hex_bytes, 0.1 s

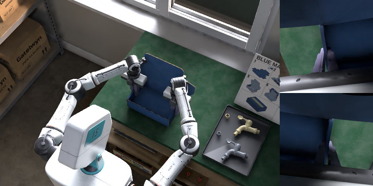R 121 1767 973, -1 100 -2, 86 0 -51, 9. L -87 1766 1094, -1 100 -2, 86 0 -51, 9. Base. Camera 2549, -3 85 53, 100 3 0

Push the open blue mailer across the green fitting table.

82A7FE80C802805808C018287FE80E8017F9809C01800800800
